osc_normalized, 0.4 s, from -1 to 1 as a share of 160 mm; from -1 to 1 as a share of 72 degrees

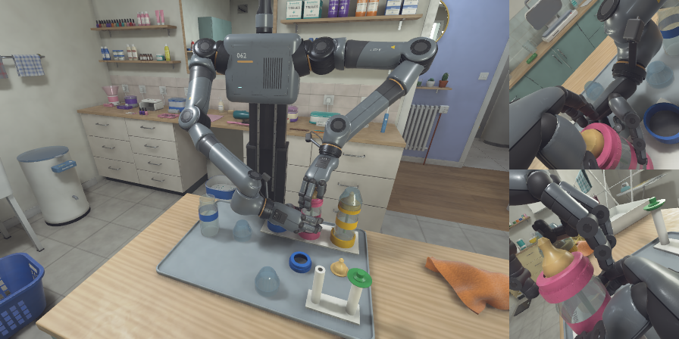R 424 225 79, -64 64 -44, 71 71 -1, 54, tips 17 12 124, 27 82 124, 6 83 124, -14 42 57. L 425 224 151, -1 1 -100, -92 39 1, 77, tips 17 1 124, 28 -92 125, 6 -93 125, -13 -40 66. Camera 1073 185 550, -88 -19 -44, -21 98 0

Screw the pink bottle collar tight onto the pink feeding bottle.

[0.000, -0.001, 0.000, 0.000, 0.000, 0.000, 0.18, 0.000, 0.000, 0.000, 0.000, 0.000, 0.000, 0.000, 0.000, 0.000, 0.000, 0.000, 0.000, 0.005, 0.010, -0.003, 0.004, -0.008, 0.613, -0.57, 0.000, 0.000, 0.000, 0.000, 0.000, 0.000, 0.000, 0.000, 0.000, 0.000, 0.000, 0.000]
